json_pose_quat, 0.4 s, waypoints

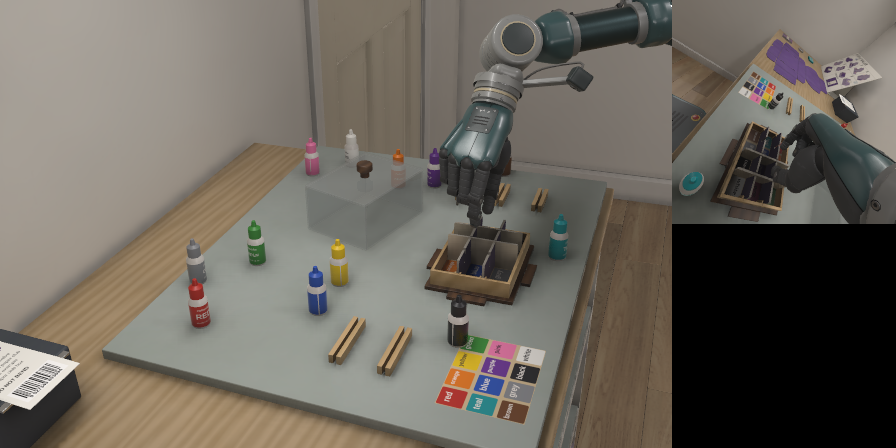R 430 -218 99, 0 7 -100, 15 99 7, 16, tips 15 25 124, 15 68 125, 7 44 72, -10 40 65, -21 39 58. Base. Camera 222 691 596, 37 -79 -48, -92 -40 -5
{"arm": {"position": [0.430, -0.218, 0.099], "rotation": [0.004, -0.074, -0.997, -0.033], "gripper": 0.016, "thumb": [0.015, 0.025, 0.124], "index": [0.015, 0.068, 0.125], "middle": [0.007, 0.044, 0.072], "ring": [-0.010, 0.040, 0.065], "little": [-0.021, 0.039, 0.058]}, "base": [0.000, 0.000, 0.000]}

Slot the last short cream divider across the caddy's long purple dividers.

{"arm": {"position": [0.456, -0.287, 0.100], "rotation": [0.002, -0.286, -0.958, -0.024], "gripper": 0.015, "index": [0.014, 0.068, 0.125], "middle": [0.007, 0.044, 0.074], "ring": [-0.010, 0.040, 0.066], "little": [-0.021, 0.039, 0.059]}}
